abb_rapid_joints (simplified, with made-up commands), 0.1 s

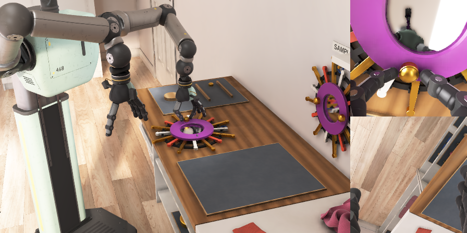R joints 126 20 -115 109 -68 28 87, 479 -74 269, 0 0 -100, 0 100 0, 126, tips 0 -75 145, 23 74 147, 0 74 147, -23 74 147. L joints 23 89 -44 124 -72 -12 -169, 330 433 47, 1 -1 -100, -37 -93 0, 28, tips 0 24 144, 23 -80 144, 0 -21 146, -23 -80 144. Torso joints 706. Base. Camera 1491 -1001 939, -59 68 -43, 77 63 -4
T_ROB_R: MoveAbsJ [126.1,20.3,-114.7,109.1,-68.4,28.1,86.9], v10, fine, tool0;
T_ROB_R: g_MoveTo 126.1;
T_ROB_R: Set_thumb [0.0,-75.3,145.1];
T_ROB_R: Set_index [23.0,73.6,146.7];
T_ROB_R: Set_middle [0.0,73.6,146.7];
T_ROB_R: Set_ring [-23.0,73.6,146.7];
T_ROB_L: MoveAbsJ [22.6,89.3,-43.7,124.4,-71.8,-12.4,-169.2], v10, fine, tool0;
T_ROB_L: g_MoveTo 28.0;
T_ROB_L: Set_thumb [0.0,24.2,144.0];
T_ROB_L: Set_index [23.0,-80.1,144.0];
T_ROB_L: Set_middle [0.0,-21.4,146.2];
T_ROB_L: Set_ring [-23.0,-80.1,143.7];
Set_torso [706.0];
Set_base [0.0,0.0,0.0];

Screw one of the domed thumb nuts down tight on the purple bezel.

T_ROB_L: g_MoveTo 40.9;
T_ROB_L: Set_thumb [0.0,30.9,144.9];
T_ROB_L: Set_index [23.0,-94.5,135.8];
T_ROB_L: Set_middle [0.0,-27.9,146.4];
T_ROB_L: Set_ring [-23.0,-94.5,135.5];
Set_base [-0.1,0.0,0.0];
